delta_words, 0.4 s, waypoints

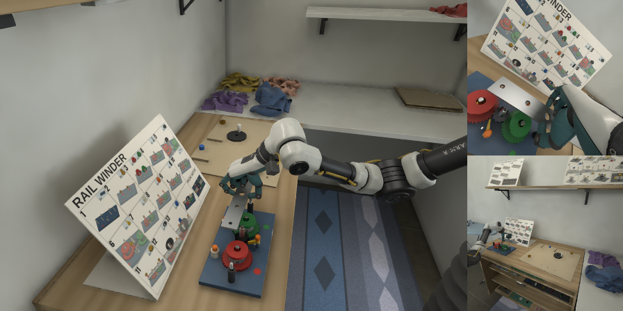R 23 529 615, -1 100 -1, -97 0 26, 22, tips 17 21 107, 17 71 108, 6 45 63, -10 42 56, -22 41 51. Base. Camera 642, 0 54 84, 100 0 0

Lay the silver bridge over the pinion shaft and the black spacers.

R left 1 down 11 near 78 ccw 1 close 15t501507498i501492497m500500500r500499500l500500501 B500500500
